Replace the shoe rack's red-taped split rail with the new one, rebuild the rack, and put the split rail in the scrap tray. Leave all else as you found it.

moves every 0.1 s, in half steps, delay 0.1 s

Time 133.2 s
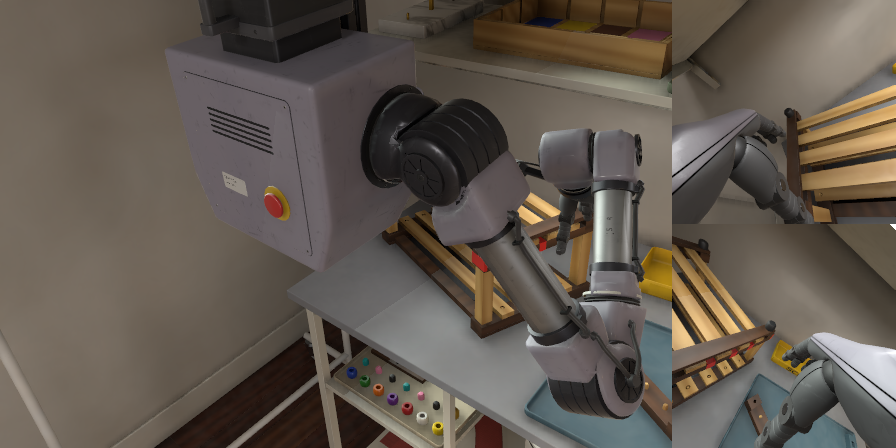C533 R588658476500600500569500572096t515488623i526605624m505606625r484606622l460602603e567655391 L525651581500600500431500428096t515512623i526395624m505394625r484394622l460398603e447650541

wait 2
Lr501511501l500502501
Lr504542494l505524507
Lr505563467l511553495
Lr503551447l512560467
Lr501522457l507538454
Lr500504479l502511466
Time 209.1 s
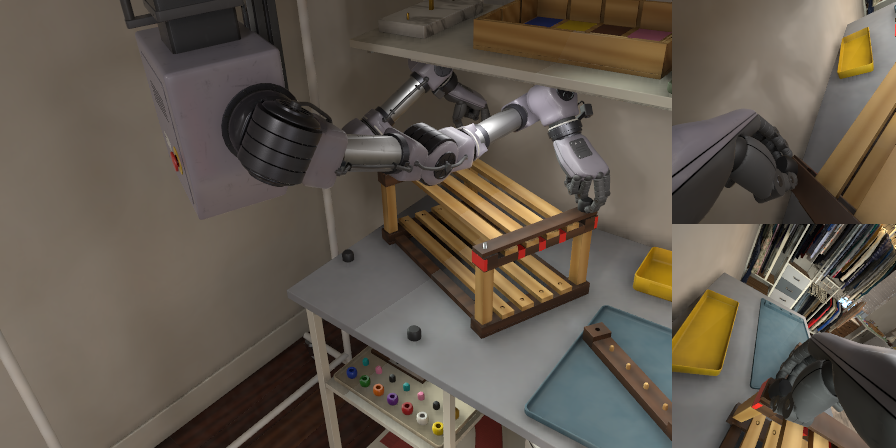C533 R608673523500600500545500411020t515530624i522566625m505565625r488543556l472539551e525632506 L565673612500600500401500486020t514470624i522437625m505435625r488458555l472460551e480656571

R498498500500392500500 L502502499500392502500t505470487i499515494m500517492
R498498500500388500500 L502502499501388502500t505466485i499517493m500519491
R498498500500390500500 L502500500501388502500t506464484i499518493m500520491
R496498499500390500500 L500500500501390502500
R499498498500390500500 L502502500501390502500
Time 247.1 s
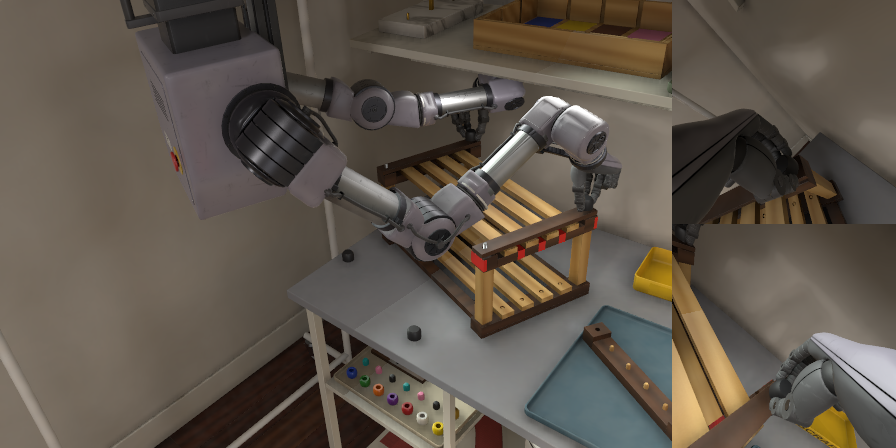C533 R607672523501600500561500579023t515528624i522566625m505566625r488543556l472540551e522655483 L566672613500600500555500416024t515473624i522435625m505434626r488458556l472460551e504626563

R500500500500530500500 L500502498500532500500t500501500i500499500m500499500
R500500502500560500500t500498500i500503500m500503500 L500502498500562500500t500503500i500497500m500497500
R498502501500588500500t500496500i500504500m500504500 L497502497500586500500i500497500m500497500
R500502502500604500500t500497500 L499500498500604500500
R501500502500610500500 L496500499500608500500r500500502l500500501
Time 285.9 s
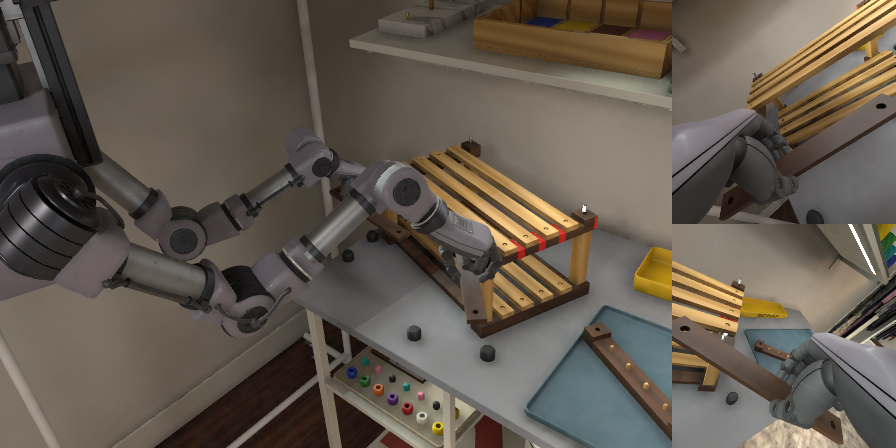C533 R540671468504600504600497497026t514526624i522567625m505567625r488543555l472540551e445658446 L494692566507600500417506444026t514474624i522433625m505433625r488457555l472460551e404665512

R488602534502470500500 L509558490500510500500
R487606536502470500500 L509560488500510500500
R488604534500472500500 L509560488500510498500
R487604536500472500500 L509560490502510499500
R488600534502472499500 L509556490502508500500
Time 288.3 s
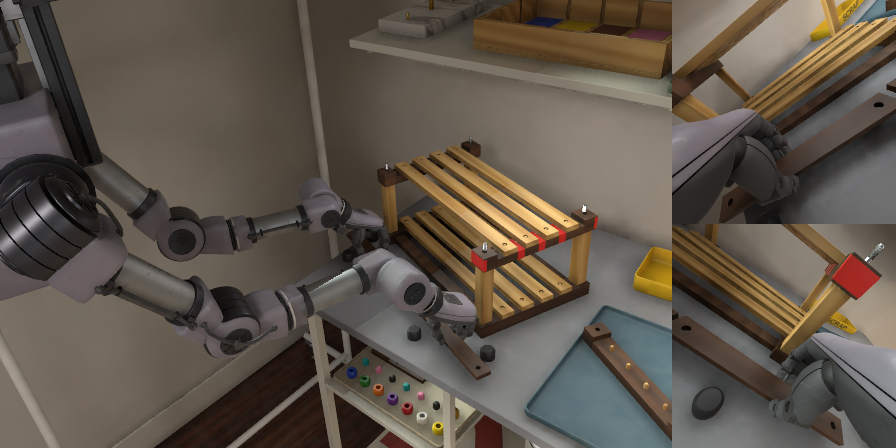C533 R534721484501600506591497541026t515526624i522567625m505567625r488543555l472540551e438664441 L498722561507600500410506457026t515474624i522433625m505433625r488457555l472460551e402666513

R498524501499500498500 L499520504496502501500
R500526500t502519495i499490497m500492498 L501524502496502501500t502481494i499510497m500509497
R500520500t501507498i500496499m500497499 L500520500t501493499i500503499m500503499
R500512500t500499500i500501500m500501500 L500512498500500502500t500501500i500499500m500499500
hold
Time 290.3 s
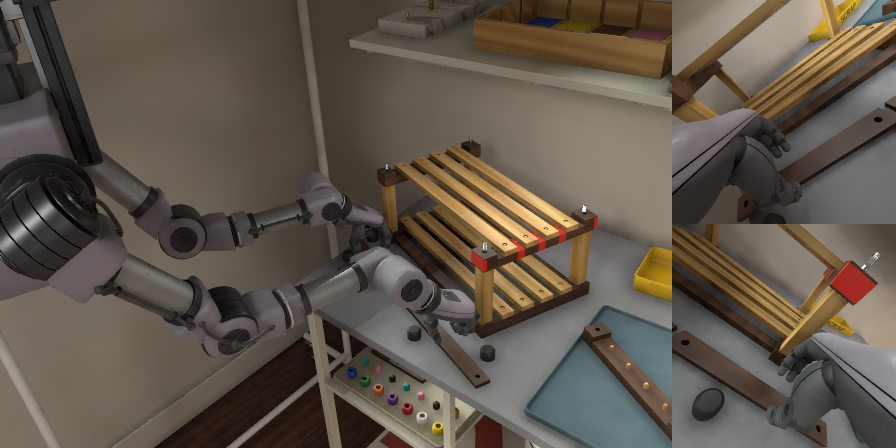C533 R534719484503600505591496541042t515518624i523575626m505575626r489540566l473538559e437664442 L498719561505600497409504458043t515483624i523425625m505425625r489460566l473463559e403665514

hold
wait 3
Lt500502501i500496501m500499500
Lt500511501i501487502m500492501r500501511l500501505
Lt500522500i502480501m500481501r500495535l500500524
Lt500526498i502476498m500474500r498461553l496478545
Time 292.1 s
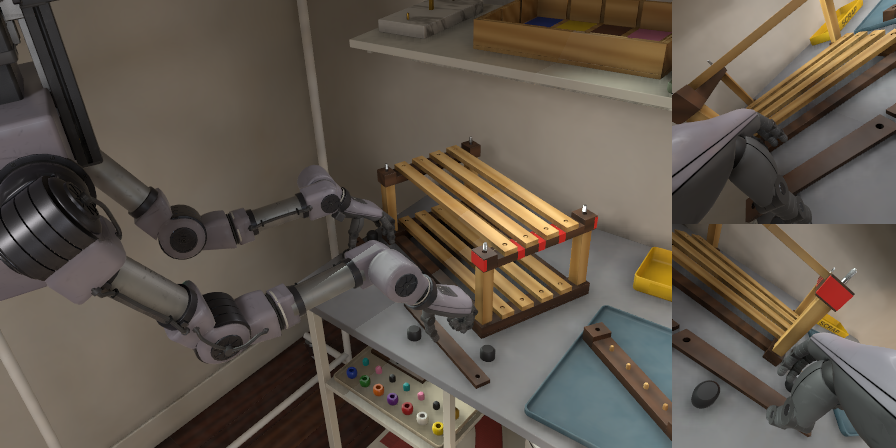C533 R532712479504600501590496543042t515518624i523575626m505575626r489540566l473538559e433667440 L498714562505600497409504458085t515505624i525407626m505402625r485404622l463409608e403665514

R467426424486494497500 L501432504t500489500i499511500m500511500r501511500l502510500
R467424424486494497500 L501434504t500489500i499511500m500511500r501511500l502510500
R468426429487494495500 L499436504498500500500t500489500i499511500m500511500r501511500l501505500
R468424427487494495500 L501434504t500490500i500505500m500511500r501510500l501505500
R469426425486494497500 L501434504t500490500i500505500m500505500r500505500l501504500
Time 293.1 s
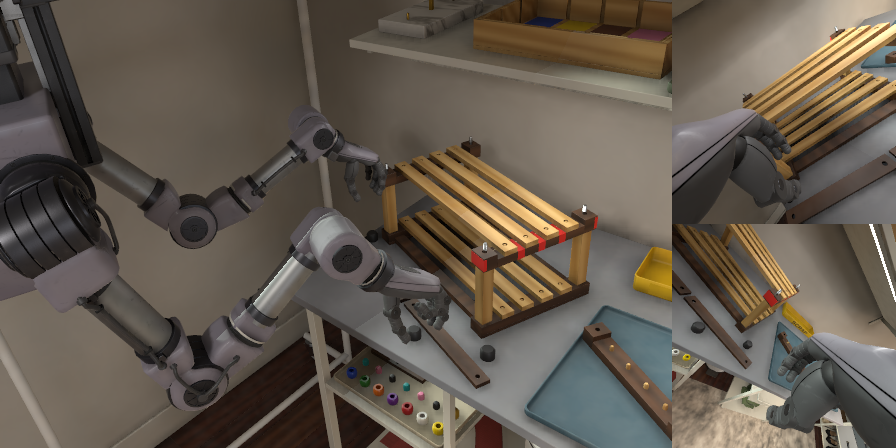C533 R515673440515597480585498553042t515518624i523575626m505575626r489540566l473538559e426674423 L498678564506600495409504458036t515479624i523429625m505428625r487428622l466427609e410660516

R488470472494498499500 L500476502
R495488488 L500490500
L500496500
hold
hold
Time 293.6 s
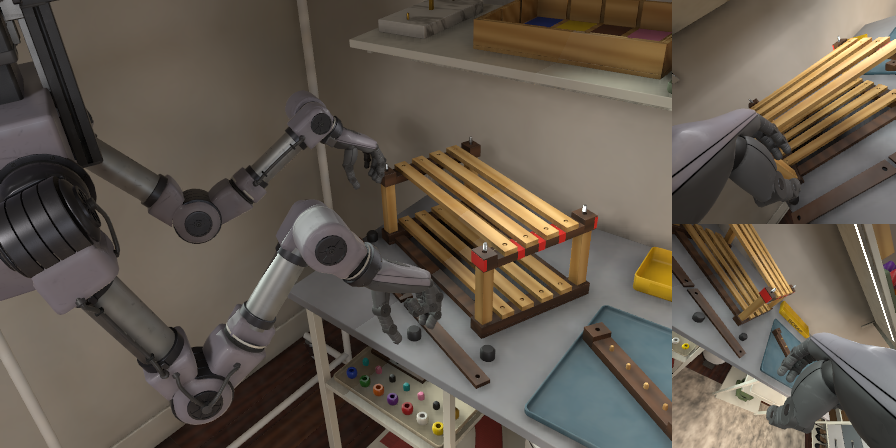C533 R512666432517596476584499555042t515518624i523575626m505575626r489540566l473538559e429674418 L498672564506600495409504458035t515478624i523428625m505428625r487428622l466427609e412658517

hold
B504495500
B511486500
B519476500
B525466500
R502498499 L502500500 B531458500
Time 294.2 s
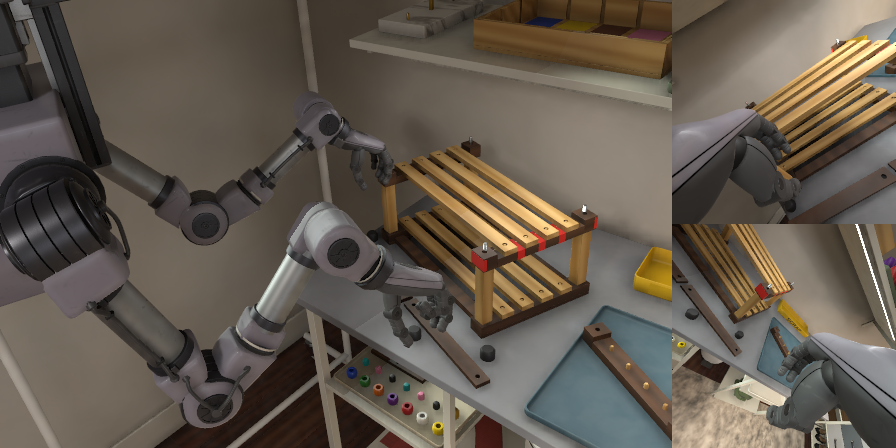C533 R518666429517596476584499555042t515518624i523575626m505575626r489540566l473538559e435674415 L504672561506600495409504458035t515478624i523428625m505428625r487428622l466427609e418658514

B535453499
B538450499
B539448500
B537450500
B534455500
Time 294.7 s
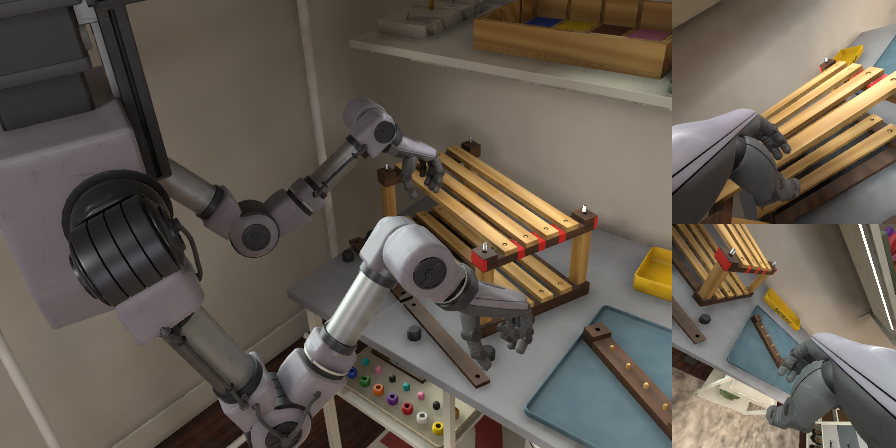C533 R546666414517596476584499555042t515518624i523575626m505575626r489540566l473538559e463674400 L532672546506600495409504458035t515478624i523428625m505428625r487428622l466427609e445658499

B529460500
B523469500
B516478500
B508489500
hold
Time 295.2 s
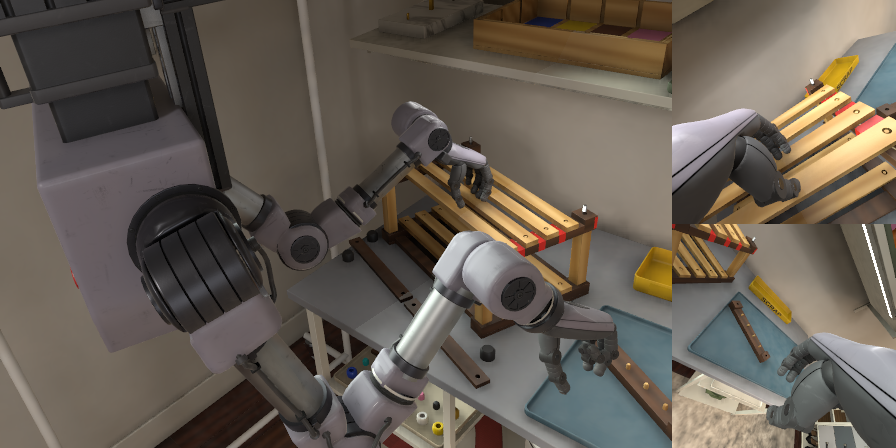C533 R567665402517596476584499555042t515518624i523575626m505575626r489540566l473538559e484674388 L553672534506600495409503458035t515478624i523428625m505428625r487428622l466427609e467658488

hold
hold
hold
hold
L501500502
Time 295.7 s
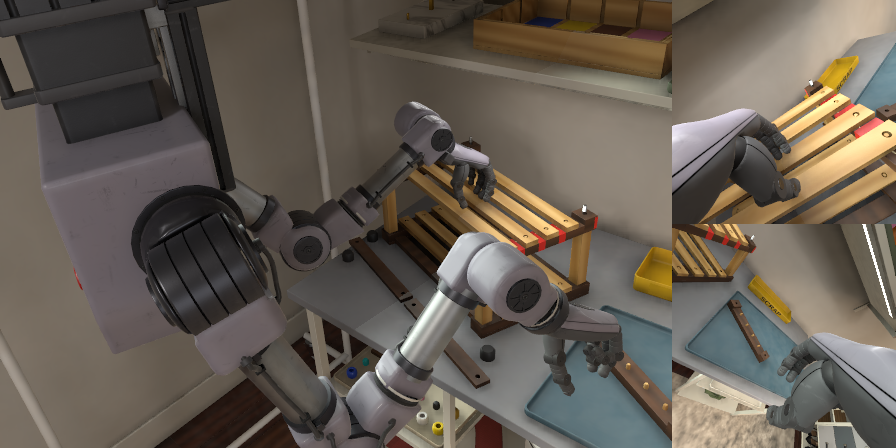C533 R567666402517596476584499555042t515518624i523575626m505575626r489540566l473538559e484674388 L554672534506600495409503458035t515478624i523428625m505428625r487428622l466427609e467658487

R497502493498498500500 L511500513
R493502486495496497500 L524498528
R485500476493496496500 L544496549
R477498468493496496500 L562494568
R471490466493498496500 L571494581499500498500
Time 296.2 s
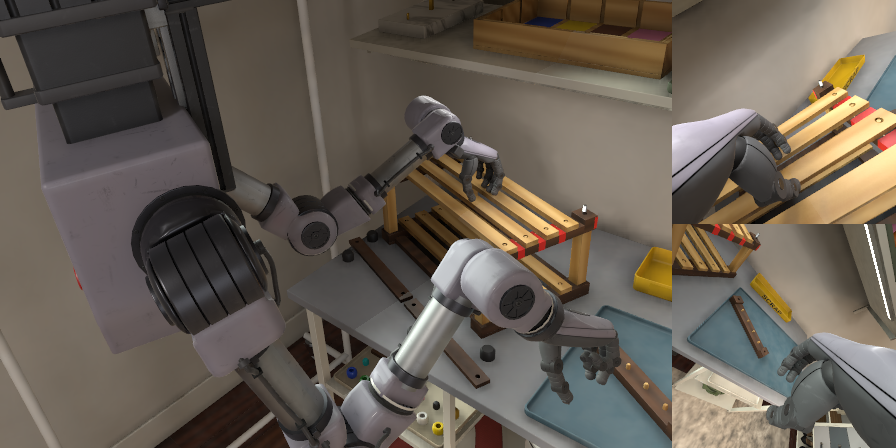C533 R565666398519594473582499557042t515518624i523575626m505575626r489540566l473538559e483675385 L561672542506600495409503458035t515478624i523428625m505428625r487428622l466427609e471654493

R466484469495498497500 L573496583
R471484477 L563500573500498498500
R479488483498500500500 L551504555500498498500
R490494491 L529508532
R496498499 L514508518
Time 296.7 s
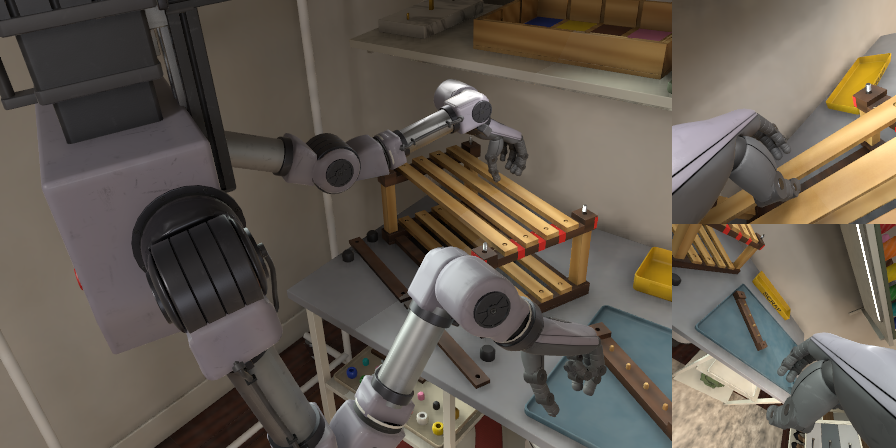C533 R558662391522593470582499558042t515518624i523575626m505575626r489540566l473538559e479677377 L576672559506600493409503458035t515478624i523428625m505428625r487428622l466427609e483631509

hold
hold
hold
hold
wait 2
R498500500
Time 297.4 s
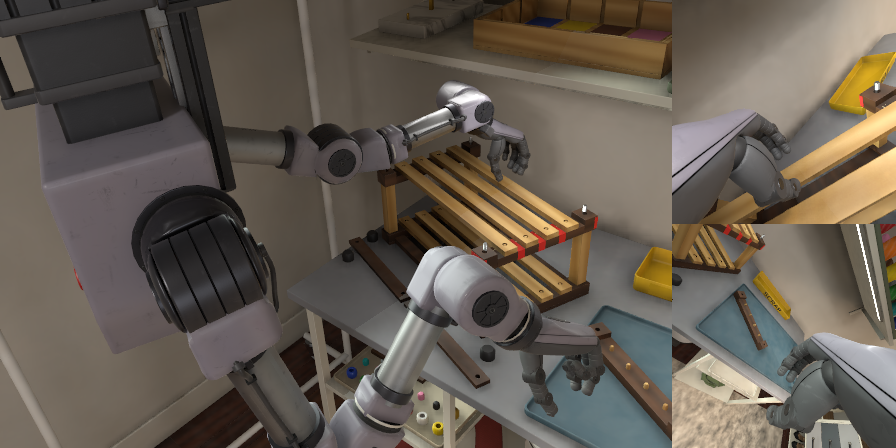C533 R558662391522593470582500558042t515518624i523575626m505575626r489540566l473538559e479677377 L577673561507600494409504458035t515478624i523428625m505428625r487428622l466427609e484627510

hold
hold
hold
L498508500
L496518499
L496526501
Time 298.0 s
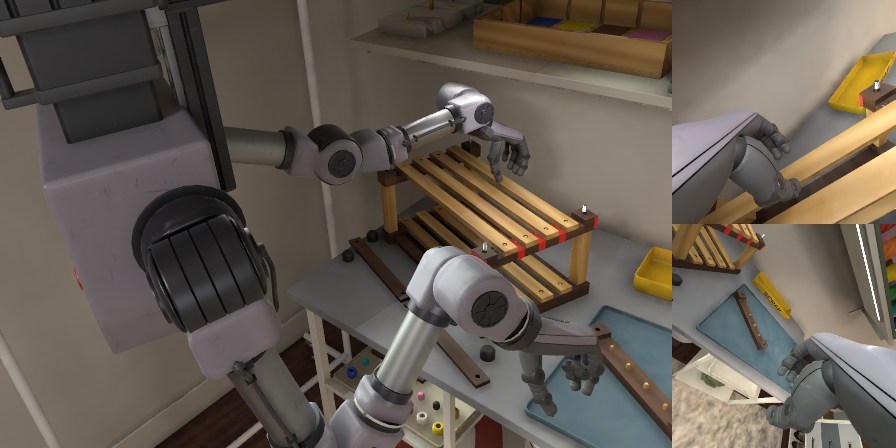C533 R558662391522593470582500558042t515518624i523575626m505575626r489540566l473538559e479677377 L577674560507600494409504458035t515478624i523428625m505428625r487428622l466427609e484628510

L498526501t500498500i500502500m500502500r500502500l500501500
L498522501t500495500i499506500m500505500r500505500l501505500
L500514500t500492500i499509500m500508500l502508500
L500508500t500495500i499505500m500505500r500505500l501505500
Lt500497499i500502499m500501499r501506500l501505500
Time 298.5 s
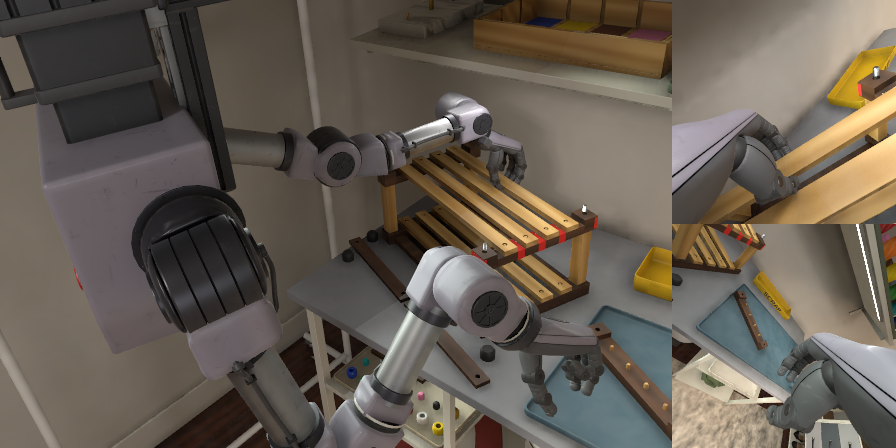C533 R558662391522593470582500558042t515518624i523575626m505575626r489540566l473538559e479677377 L577679561507600494409504458027t515475625i522433626m505433626r487432622l468433610e484629510

Lt501486496i500506498m500502499
Lt502476493i499511497m500505498r500503499l501503500
Lt503474491i499512496m500506498r500505498
Lt503474491i499513496m500507497
Li499514496l500501500
L500496500m500507498r500505498l500501500
L500492500
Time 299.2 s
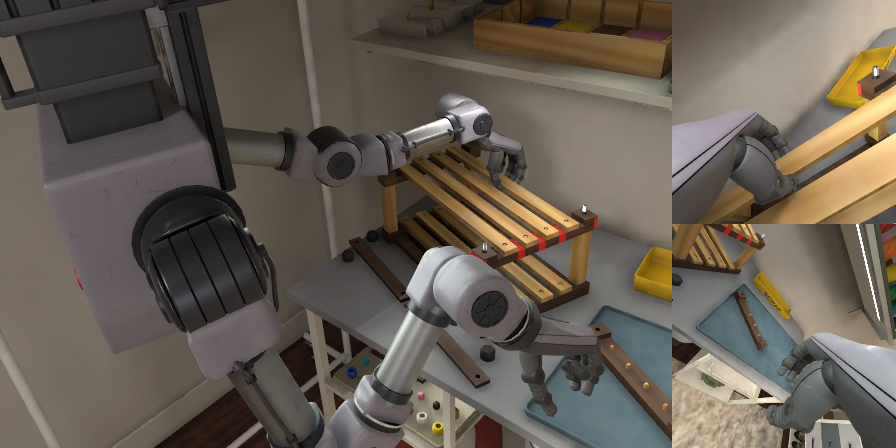C533 R558662391522593470582500558042t515518624i523575626m505575626r489540566l473538559e479677377 L577680561507600494409504458024t515473624i522433625m505433625r487433622l469437609e484628510

L500482500
L500478500
L500480500
L500486500
Lr500504499
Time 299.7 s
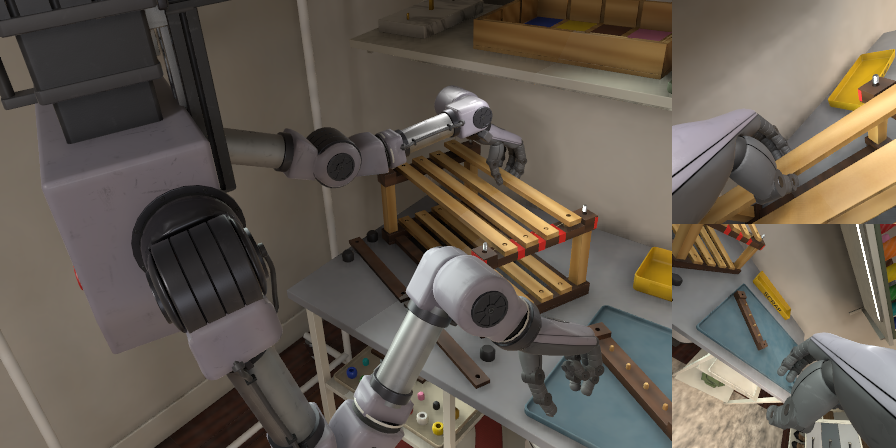C533 R558662391522593470582500558042t515518624i523575626m505575626r489540566l473538559e479677377 L577676561507600494409504458024t515473624i522433625m505433625r487433622l469438609e483629510

hold
hold
L487494495
L468488486
L443482472
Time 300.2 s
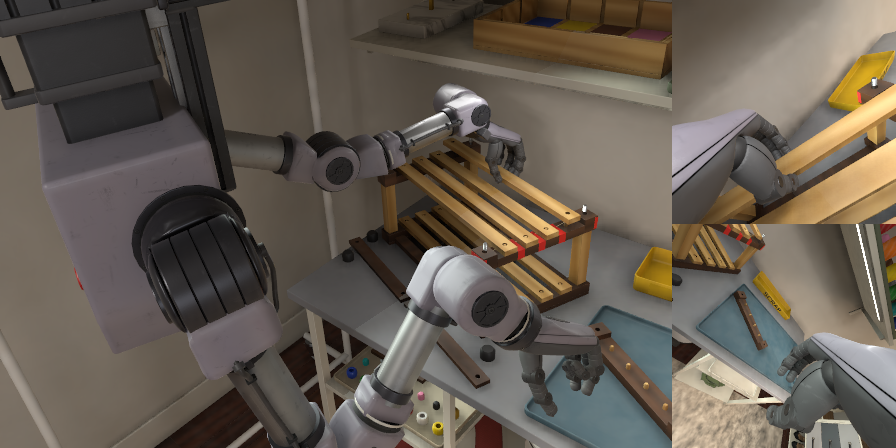C533 R558662391522593470582500558042t515518624i523575626m505575626r489540566l473538559e479677377 L575674560507600494409504458024t515472624i522433625m505433625r487433622l469438609e483631510

L424474464
L410470456500502500500
L404468455
L402470452
L402474452
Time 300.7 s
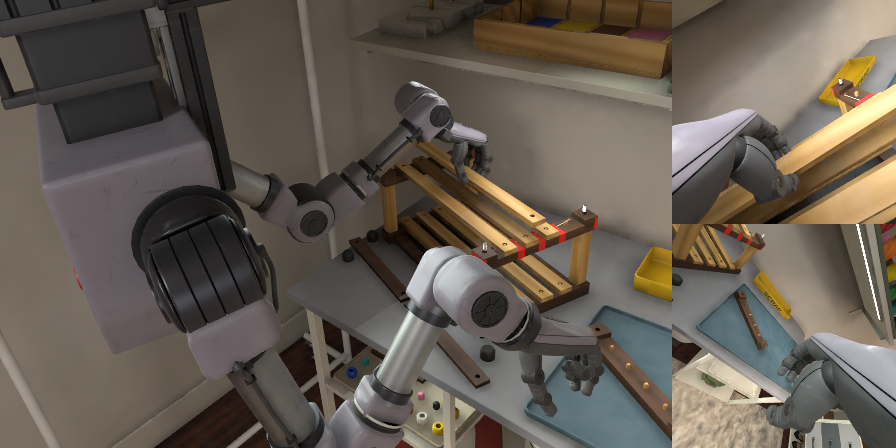C533 R558662391522593470582500558042t515518624i523575626m505575626r489540566l473538559e479677377 L553667549508600494409505458024t515472624i522433625m505433625r487433622l469438609e469653502

L405486451498502501500
L403492450
L409504452498502501500
L416514455498502501500
L430538465
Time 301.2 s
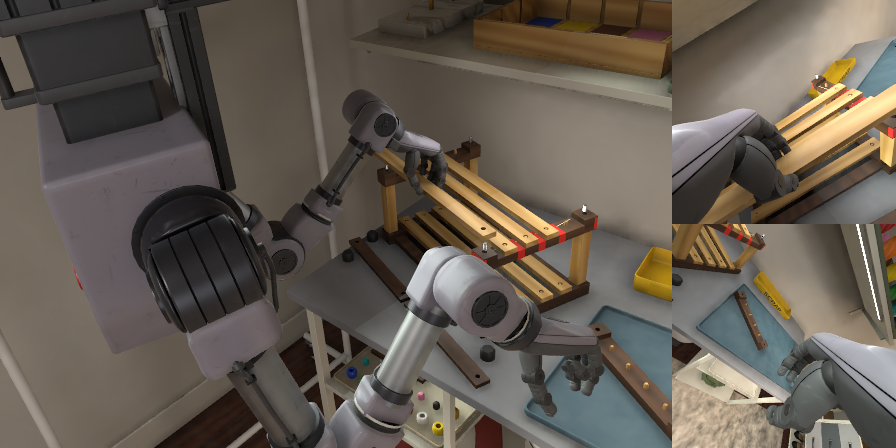C533 R558662391522593470582500558042t515518624i523575626m505575626r489540566l473538559e479677377 L528665536509599494409505459024t515472624i522433625m505433625r487433622l469438609e453667493

L448564475498502501500
L468588486
L481602495
L482612496
L484610496
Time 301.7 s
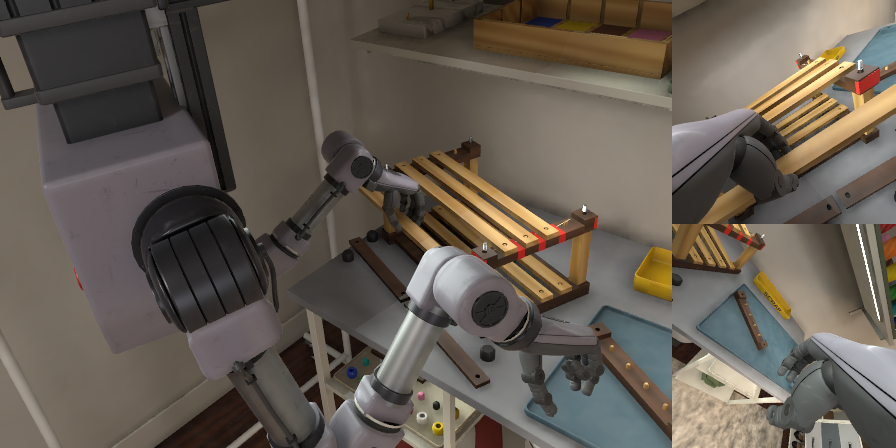C533 R558662391522593470582500558042t515518624i523575626m505575626r489540566l473538559e479677377 L517686532508599492409504460024t515472624i522433625m505433625r487433622l469438609e435676485

L484610496500502498500
L486608497
L486598499
L490584500
L494556501
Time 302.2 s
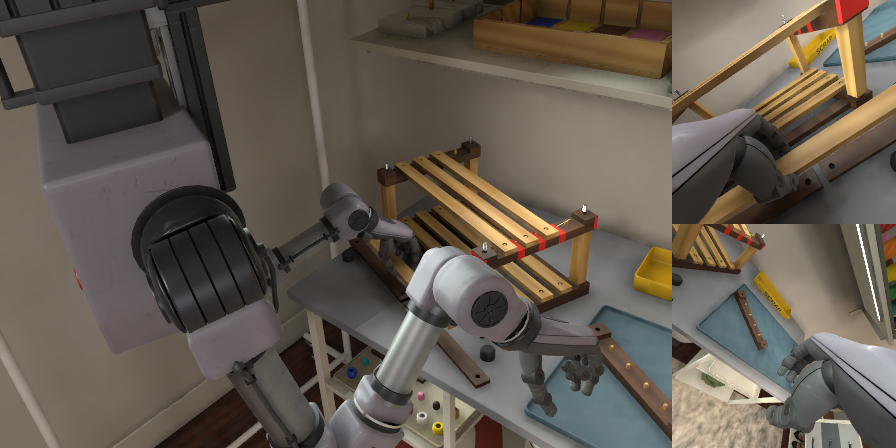C533 R558662391522593470582500558042t515518624i523575626m505575626r489540566l473538559e479677377 L513714531508599492408504461024t515472624i522433626m505433625r487433622l469438609e421678482

L496530499
L500512500
hold
hold
L500498500
hold
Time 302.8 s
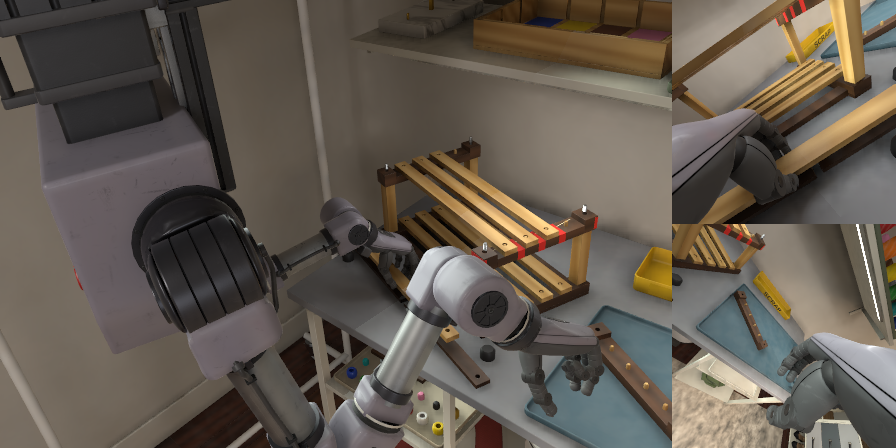C533 R558662391522593470582500558042t515518624i523575626m505575626r489540566l473538559e479677377 L513720531508599493408505460024t515472624i522433626m505433625r487433622l469438609e419679481

Lt502476492m500508497
L500500500
L500506500
L500512498500500498500
L499518498
L499522498t501480494i499512497m500506498r500503499
L500518500t500492498i500505499m500502499r500501500
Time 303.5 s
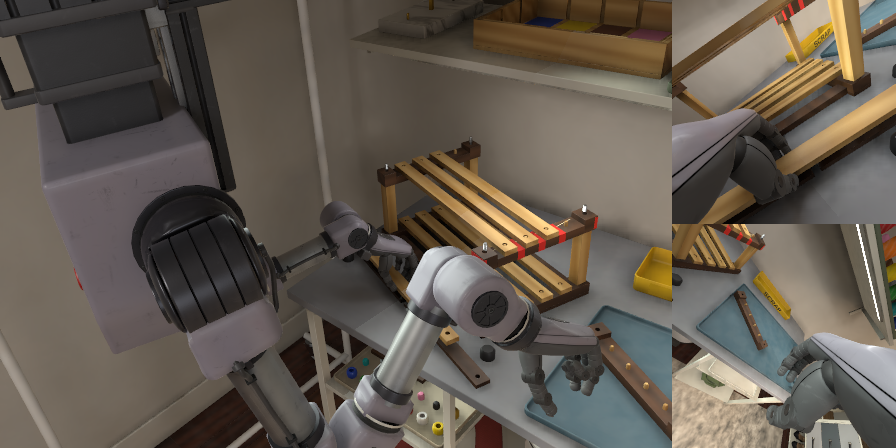C533 R558662391522593470582500558042t515518624i523575626m505575626r489540566l473538559e479677377 L513722530509599493408506460024t515473624i522433625m505433625r487433622l469438609e419679481

Lt500501500i500499500m500499500r500499500
L500502500l500499500
Li500499500m500499500r500499500l500498500
Lt500501500i500499500m500499500r500499500
Lt500502500i500498500m500497500r500497500l499497500
Lt500506500i501494500m500494500r499494500l498493500
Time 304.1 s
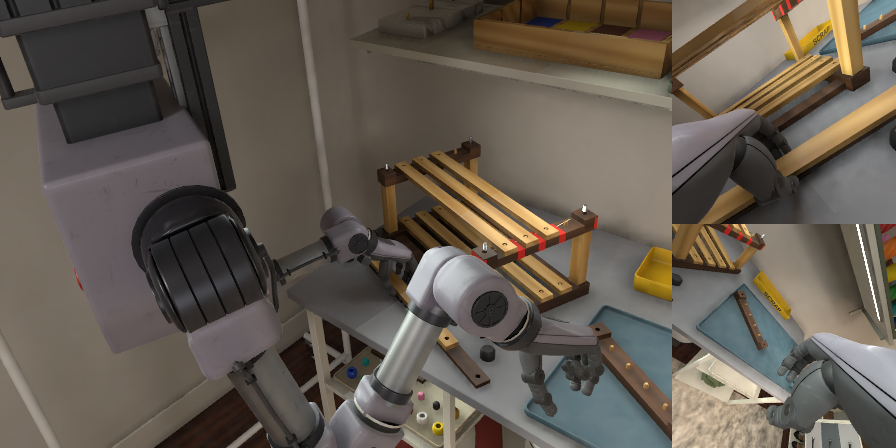C533 R558662391522593470582500558042t515518624i523575626m505575626r489540566l473538559e479677377 L513725530509599493408506460029t515475624i522431626m505431625r487431622l468436609e419679480

Li500496500m500496500r500496500l498490500
Lt500503500
hold
R499500496 L500492500
R497500493 L500482500
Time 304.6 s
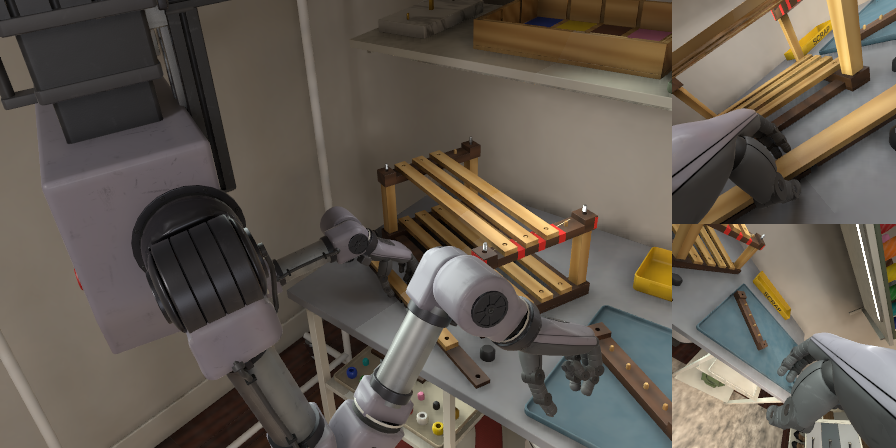C533 R558662391522593470582500558042t515518624i523575626m505575626r489540566l473538559e479677377 L513725530509599493408506461039t515480624i523426626m505426625r487427622l466426609e419679480

R496500493 L500472500
R497500495 L502464500
L505452503
R500500498 L511442505t500498500i500502500m500502500r500501500l500501500
L519424509
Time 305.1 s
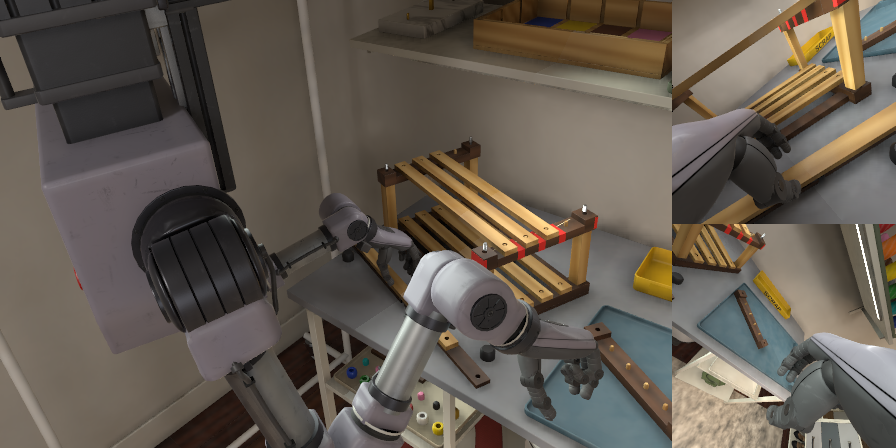C533 R557662390522593470582500558042t515518624i523575626m505575626r489540566l473538559e479677374 L513715531509599493408506460038t515480624i523426626m505426625r487427622l466426609e420679481

L526406510
L532396514
L533394516
L533394516
L535400517
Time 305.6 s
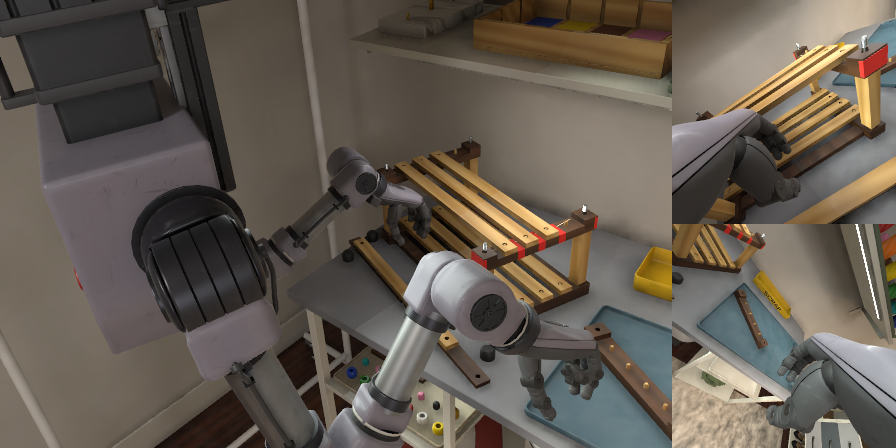C533 R557662390522593470582500558042t515518624i523575626m505575626r489540566l473538559e479677373 L521689534509599493408506460035t515478624i523428626m505428625r487428622l466427609e432676486

L544412521
L557426528
L573450538500498502500
L586474543
L596492545502498500500
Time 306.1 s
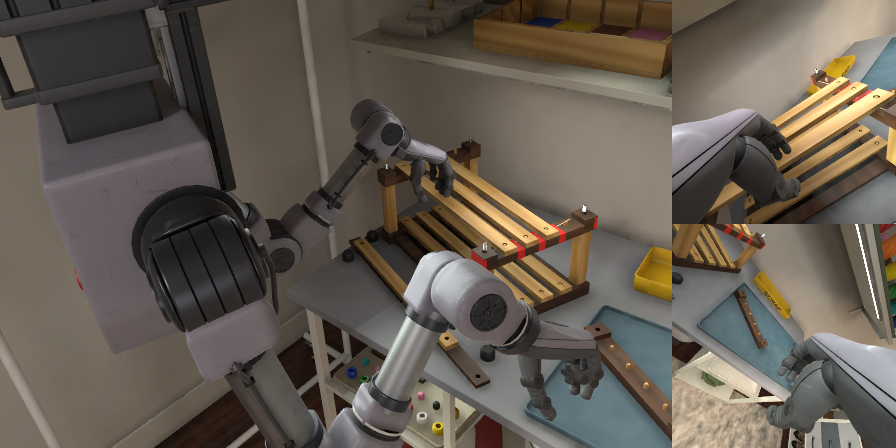C533 R557662390522593470582500558042t515518624i523575626m505575626r489540566l473538559e479677373 L536670542508599492409504460035t515478624i523428626m505428625r487428622l466427609e452667496

L596502545502498500500
L597506543502498500500
L593508543502498500500
L573512532502498500500
L550516522
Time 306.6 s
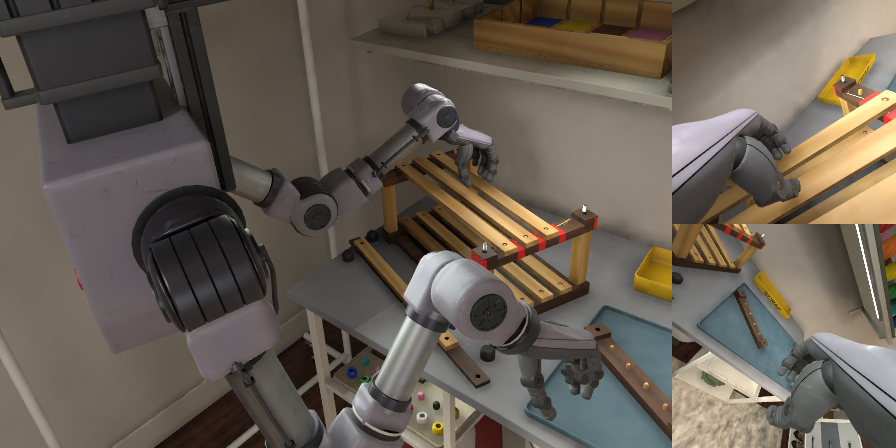C533 R557662390522593470582500558042t515518624i523575626m505575626r489540566l473538559e479677373 L561671553506600493409503458035t515478624i523428626m505428625r487428622l466427609e470651504

R498500500 L524516510
L507510504
L500506500
hold
hold
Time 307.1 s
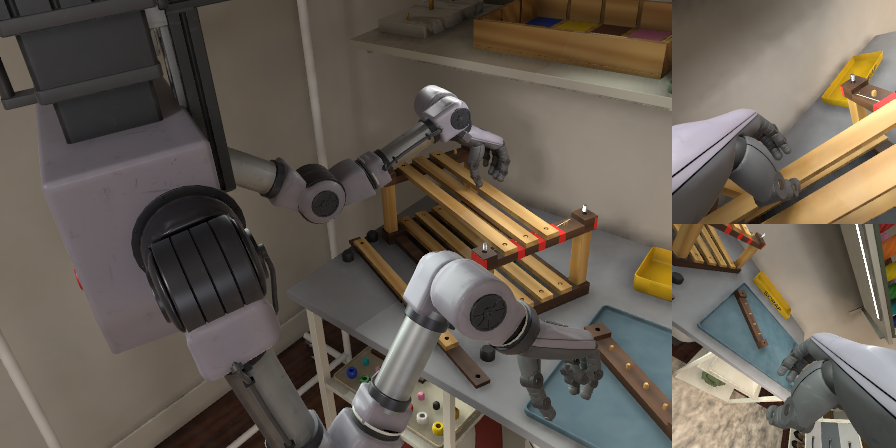C533 R557662390522593470582500558042t515518624i523575626m505575626r489540566l473538559e479677373 L565673555507600493409503458035t515478624i523428626m505428625r487428622l466427609e475645506

hold
L500508500
L500518500
L500526502
L500528502t500499500i500503500m500502500r500502500l500501500
L500522502t500495500i499507500m500505500r501506500l501505500
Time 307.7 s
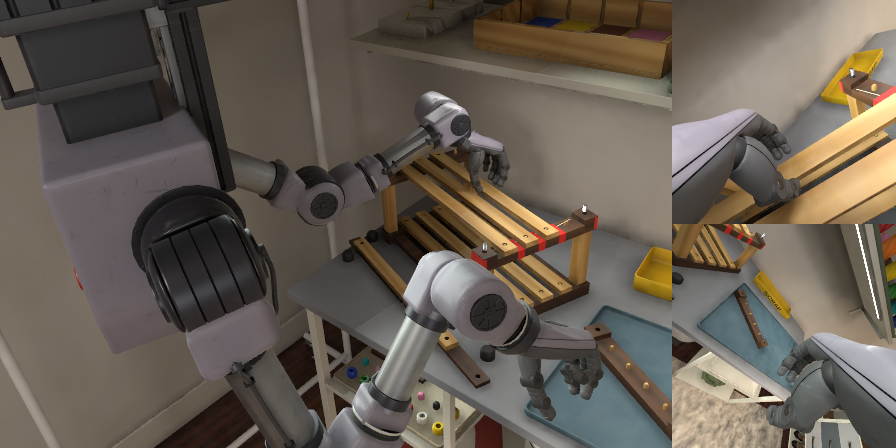C533 R557662390522593470582500558042t515518624i523575626m505575626r489540566l473538559e479677373 L565677556507600494409504458035t515478624i523428626m505428625r487428622l466427609e474646506

L500516500t500492500m500505500l502508500
Lt500494500i499507499m500505500r501506500l501505500
Lt500501500i500501499m500505500r501506500l501505500
Lt501491498i499507498m500502499r500502499l501506500
Lt502480494i499511497m500503498r500503499
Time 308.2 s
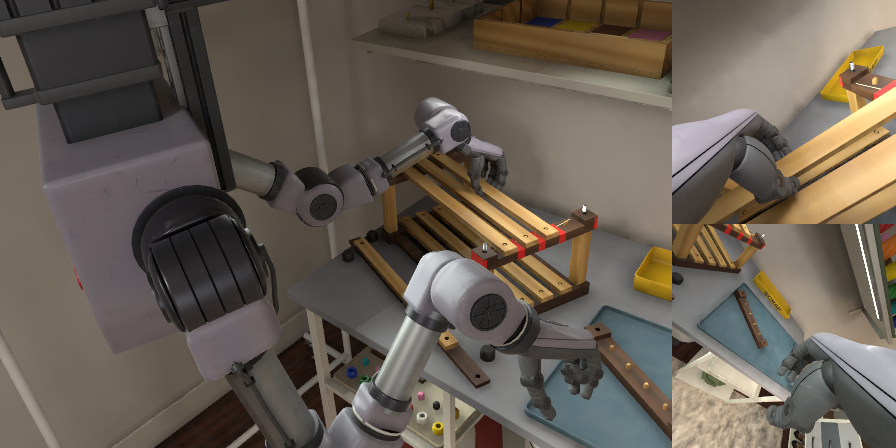C533 R557662390522593470582500558042t515518624i523575626m505575626r489540566l473538559e479677373 L566680556507600494409504458027t515476625i522434626m505434626r488434622l468435610e474646505

Lt503472491i499515496m500505498r500504499
Lm500506498r500504499
hold
L500498500i499515495r500505498
L500492500
L500484500
L500476500
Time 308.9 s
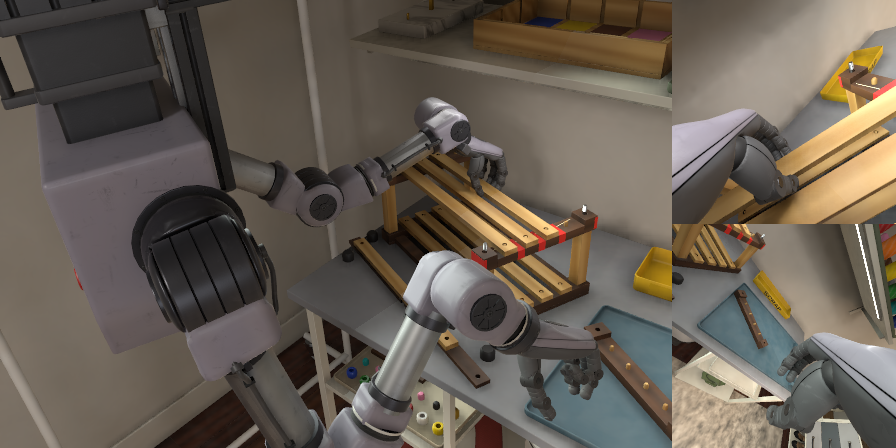C533 R557662390522593470582500558042t515518624i523575626m505575626r489540566l473538559e479677373 L565679556507600493409504458025t515474624i522435626m505434625r488434622l469439610e474646505

L500480500
L500486500
Lr500503499
hold
hold
